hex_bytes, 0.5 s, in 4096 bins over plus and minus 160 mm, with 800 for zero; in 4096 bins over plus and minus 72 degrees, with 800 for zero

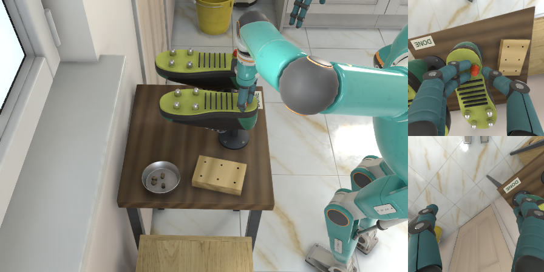R 313 712 1064, 0 100 0, -65 0 -76, 126, tips 0 -75 146, 12 74 147, -12 74 147. L 111 794 771, 0 100 0, -28 0 -96, 17, tips 0 18 145, 12 -16 146, -12 -16 146. Base. Camera 971, 0 77 64, 100 -1 0

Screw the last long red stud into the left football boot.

8008008008008008000008008008008008008008008008008008008098037FE838F248007C17FF8008468028008397FE800800800
